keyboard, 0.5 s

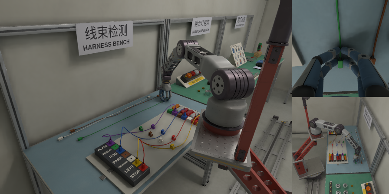R 181 711 1416, 2 100 1, -69 0 72, 0, tips 19 -7 147, 18 9 147, -18 14 147, -18 -15 147. Base. Camera 1527, 1 44 90, 100 -3 0

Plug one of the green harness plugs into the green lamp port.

> thumb 0 10 -4 index 0 -13 -6 middle 0 -12 -5 ring 0 12 -4
